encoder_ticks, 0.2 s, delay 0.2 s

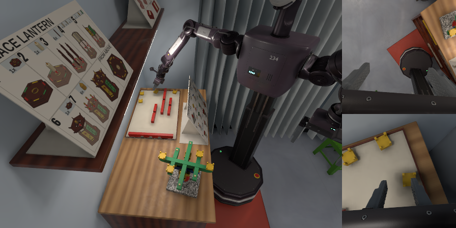R joints 61 99 -125 73 -13 0 -39, 181 -782 889, 18 -38 -91, -90 -43 0, 45. L joints 157 37 -149 94 -82 48 123, 458 305 1337, 0 1 -100, 0 -100 -1, 110. Torso joints 874. Base. Camera 981 235 1806, -50 -52 -69, -70 71 -3
2745,3173,630,2876,1900,2043,1607,45,3837,2466,358,3115,1111,2591,3447,110,874,0,0,2048

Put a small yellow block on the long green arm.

2721,3124,555,2804,1982,2084,1678,45,3837,2466,358,3115,1111,2590,3447,110,874,0,0,2048
